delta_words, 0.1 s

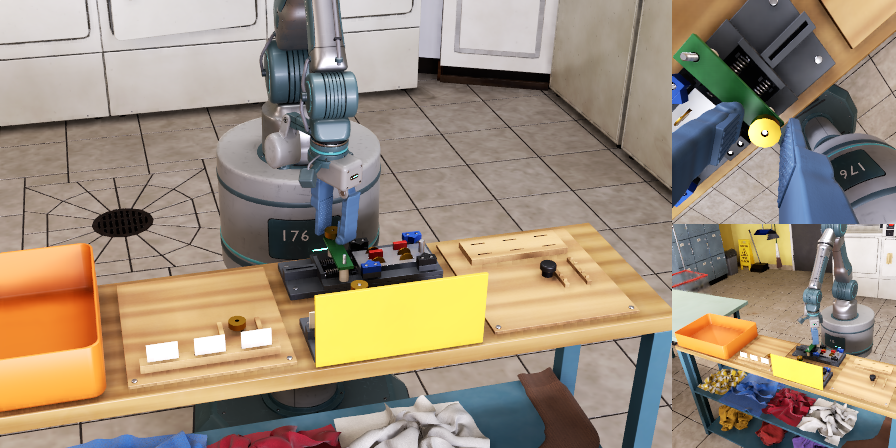R -17 856 1535, -4 100 5, -71 -7 70, 38. Base. Camera 1725, 0 48 87, 100 0 0

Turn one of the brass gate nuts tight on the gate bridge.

R left 2 near 7 ccw 27 B500500500
